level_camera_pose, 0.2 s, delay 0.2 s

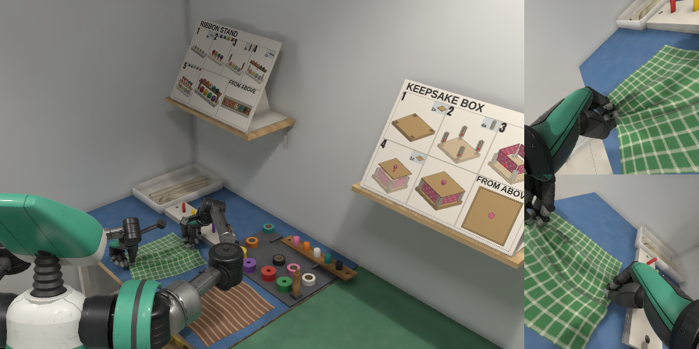R -236 1142 1627, -4 100 0, -68 -3 73, 0, tips 14 48 124, 23 52 126, 4 49 127, -13 47 122, -28 49 109. L -416 1138 1518, 1 100 4, 55 2 -83, 0, tips 15 -45 122, 23 -57 125, 3 -55 125, -13 -50 122, -28 -53 109. Base. Camera 1165, 0 47 88, 100 -1 0
R441786657496600500432497573000t500500500i500500500m500500500r500500500l500500500 L396784630501600504555502417000t500500500i500500500m500500500r500500500l500500500 B500500500

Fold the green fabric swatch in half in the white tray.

R441785657496600499432498573012t500480501i500513502m499517501r500516501l499517501 L396784629t504475487i496518492m501509496
